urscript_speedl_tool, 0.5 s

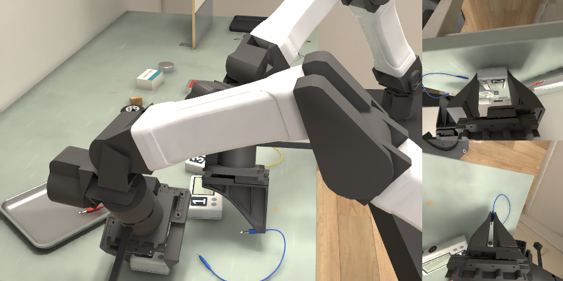R 83 498 587, -5 89 -45, -14 -45 -88, 6. L -86 525 536, 11 82 55, -98 0 20, 60. Camera 542, 0 51 86, 100 -1 0

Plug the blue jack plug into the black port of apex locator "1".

speedl(in_tool([-0.012, -0.079, -0.057, 0.00, -0.13, -0.06]), a=5) # right
rq_move(255) # right
speedl(in_tool([-0.012, 0.001, -0.017, 0.01, 0.00, -0.01]), a=5) # left
rq_move(1) # left
